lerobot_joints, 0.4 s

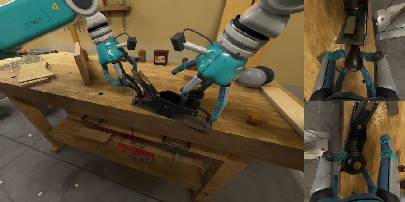R joints 51 20 -50 109 46 -93 115, 421 0 90, 26 31 -91, 79 -62 1, 47, tips 0 -29 122, 79 0 120, 0 32 123, -75 0 122. L joints 39 45 -32 108 -116 92 -96, 462 217 77, 16 -26 -95, -84 -54 1, 37, tips 0 24 122, 25 0 123, 0 -26 123, -23 0 123. Torso joints 513. Camera 160 26 242, 77 25 -59, 31 -95 0
{"right_j1.pos": 51.5, "right_j2.pos": 20.2, "right_j3.pos": -49.8, "right_j4.pos": 109.0, "right_j5.pos": 46.5, "right_j6.pos": -92.7, "right_j7.pos": 115.1, "right_grip.pos": 37, "right_thumb_x.pos": 0.0, "right_thumb_y.pos": -28.7, "right_thumb_z.pos": 122.0, "right_index_x.pos": 79.5, "right_index_y.pos": 0.0, "right_index_z.pos": 120.4, "right_middle_x.pos": 0.0, "right_middle_y.pos": 31.8, "right_middle_z.pos": 122.7, "right_ring_x.pos": -75.3, "right_ring_y.pos": 0.0, "right_ring_z.pos": 122.2, "left_j1.pos": 38.9, "left_j2.pos": 44.8, "left_j3.pos": -31.7, "left_j4.pos": 108.3, "left_j5.pos": -115.7, "left_j6.pos": 92.3, "left_j7.pos": -96.4, "left_grip.pos": 29, "left_thumb_x.pos": 0.0, "left_thumb_y.pos": 24.4, "left_thumb_z.pos": 122.2, "left_index_x.pos": 25.4, "left_index_y.pos": 0.0, "left_index_z.pos": 122.5, "left_middle_x.pos": 0.0, "left_middle_y.pos": -26.2, "left_middle_z.pos": 123.1, "left_ring_x.pos": -23.1, "left_ring_y.pos": 0.0, "left_ring_z.pos": 122.6, "t1.pos": 513.1}

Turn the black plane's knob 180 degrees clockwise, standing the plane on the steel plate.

{"right_j1.pos": 42.4, "right_j2.pos": 20.8, "right_j3.pos": -54.0, "right_j4.pos": 119.4, "right_j5.pos": 22.4, "right_j6.pos": -86.9, "right_j7.pos": 132.4, "right_grip.pos": 25, "right_thumb_x.pos": 0.0, "right_thumb_y.pos": 1.3, "right_thumb_z.pos": 105.2, "right_index_x.pos": 79.1, "right_index_y.pos": 0.0, "right_index_z.pos": 120.6, "right_middle_x.pos": 0.0, "right_middle_y.pos": -12.2, "right_middle_z.pos": 94.2, "right_ring_x.pos": -75.2, "right_ring_y.pos": 0.0, "right_ring_z.pos": 122.2, "left_j1.pos": 39.1, "left_j2.pos": 44.8, "left_j3.pos": -31.8, "left_j4.pos": 108.3, "left_j5.pos": -115.9, "left_j6.pos": 92.6, "left_j7.pos": -95.9, "left_grip.pos": 18, "left_thumb_x.pos": 0.0, "left_thumb_y.pos": -5.8, "left_thumb_z.pos": 104.4, "left_index_x.pos": -15.6, "left_index_y.pos": 0.0, "left_index_z.pos": 92.6, "left_middle_x.pos": 1.0, "left_middle_y.pos": 15.8, "left_middle_z.pos": 92.1, "left_ring_x.pos": 16.1, "left_ring_y.pos": 0.0, "left_ring_z.pos": 92.6, "t1.pos": 513.0}
